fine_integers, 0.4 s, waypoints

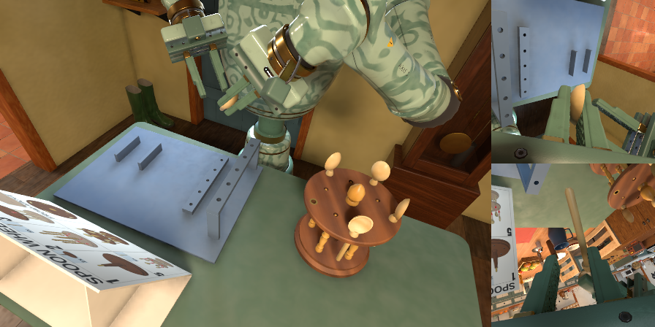R 426 -8 327, 45 61 -66, -67 71 21, 31. L 476 52 337, 0 -66 -75, -7 -75 66, 8. Camera 833 224 581, -68 -25 -69, -41 91 6
42585,-791,32678,-7692,22383,6176,3067,47592,5178,33652,24210,-847,359,816

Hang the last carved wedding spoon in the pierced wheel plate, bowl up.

41850,-4914,35563,-7690,22409,6165,3066,47224,9499,32992,26081,890,2602,10
